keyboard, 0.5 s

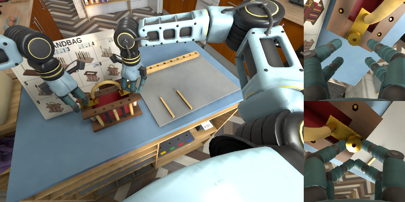R -66 411 364, 0 100 0, 50 0 87, 19, tips 18 -18 131, 19 17 131, -19 6 127, -19 -7 127. L -269 389 278, 0 100 0, 81 0 -59, 40, tips 19 28 131, 19 -28 131, -19 -28 131, -19 28 131. Base. Head -31 54. Camera 559, 0 81 59, 100 0 0

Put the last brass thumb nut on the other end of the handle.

R> d2 w12 q36 z12 thumb 0 -15 3 index 0 21 6 middle 0 9 2 ring 0 -9 2 L> d10 f18 s3 q28 x9 thumb 0 -3 0 index 0 3 -1 middle 0 3 -1 ring 0 -3 -1
